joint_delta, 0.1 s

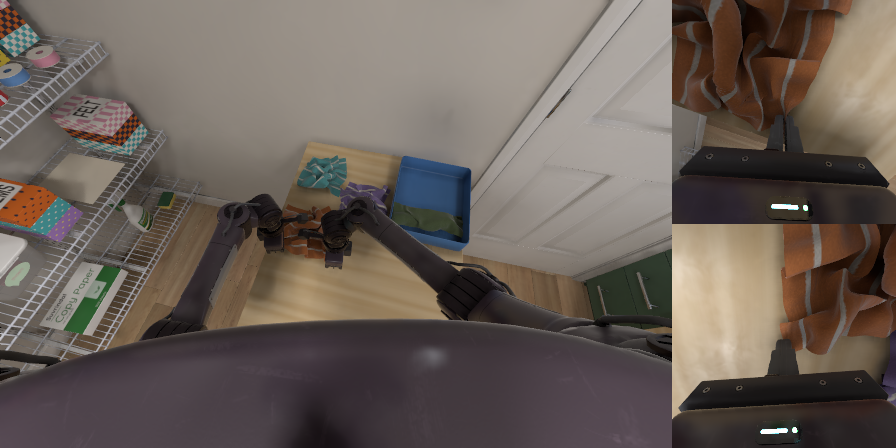R joints 26 5 -45 61 -61 -64 17, 426 -12 774, -3 2 -100, 99 -13 -3, 0. L joints 13 7 -12 70 -47 -77 -30, 477 157 786, 0 0 -100, -100 -6 0, 3. Torso joints 861. Base. Camera 122 -2 1554, 49 -2 -87, -4 -100 0

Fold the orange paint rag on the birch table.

R471515512538486481533500 L492507494513471503479497 B500500500
